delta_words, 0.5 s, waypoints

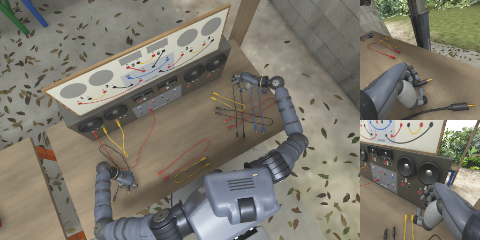R 305 1151 542, -57 81 -14, -62 -31 72, 11, tips 17 29 106, 18 65 108, 6 43 74, -10 40 66, -22 40 59. L -302 1358 -5, -1 91 -41, -100 0 3, 11, tips 18 -28 107, 17 -66 108, 6 -43 74, -10 -40 66, -22 -39 60. Base. Camera 1355, 0 96 29, 100 0 0

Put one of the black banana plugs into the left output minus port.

R right 0 open 1t500500501i499500500m500500500r500500500l500500500 L right 0 tipaway 0 close 8t500495499i501506500m500500500l500500500 B500500500
